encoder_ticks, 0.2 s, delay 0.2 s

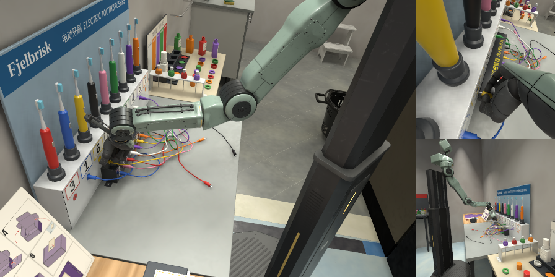R joints -60 27 58 -26 -78 128, 470 498 93, 12 45 -88, 55 -77 -32, 0, tips 22 46 128, 24 71 131, 8 54 76, -13 52 68. Torso joints 824. Base. Camera -314 815 844, 55 -58 -60, -66 -75 11
1365,2354,2711,1755,1155,3507,0,22,46,128,24,71,131,8,54,76,-13,52,68,824,0,0,2048

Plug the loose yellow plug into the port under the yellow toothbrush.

1366,2353,2712,1755,1156,3506,0,23,50,126,25,67,128,8,54,75,-13,52,67,824,0,0,2048
